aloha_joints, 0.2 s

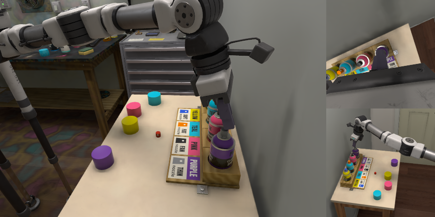R joints 16 100 95 30 88 79 -24, 908 -398 1002, 30 -13 -95, -40 -92 0, 0. Torso joints 628. Camera 766 -722 1248, 3 85 -52, 100 -6 -6
[0.283, 1.746, 1.654, 0.530, 1.540, 1.376, -0.411, 0.00, 0.628]

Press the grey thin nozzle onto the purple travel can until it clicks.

[0.277, 1.739, 1.656, 0.544, 1.543, 1.367, -0.419, 0.00, 0.628]
